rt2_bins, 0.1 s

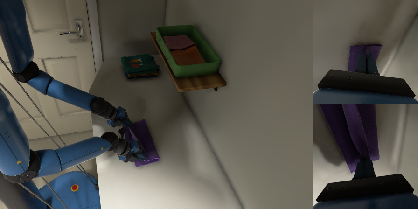R 468 -77 831, 64 4 -77, 77 5 64, 5. L 444 127 832, 64 4 -77, 77 5 64, 7. Base. Camera 304 -658 1759, 24 68 -70, 96 -27 7

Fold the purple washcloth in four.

0 128 128 128 128 128 128 255 128 128 127 128 128 128 237 128 128 128
